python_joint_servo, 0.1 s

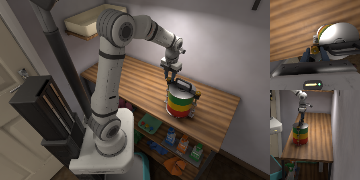R joints -44 15 110 0 55 0, 394 320 213, -1 0 -100, 69 -72 -1, 35. Torso joints 433. Base. Camera 236 -379 810, -5 72 -70, 100 0 -7
arm.servo_j([-0.761, 0.261, 1.927, 0.008, 0.957, -0.005])
arm.gripper.move(0.035)
torso.move(0.433)
base.move(0.000, 0.000, 0.000)

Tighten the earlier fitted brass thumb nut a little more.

arm.servo_j([-0.762, 0.262, 1.927, 0.008, 0.956, -0.005])
arm.gripper.move(0.013)
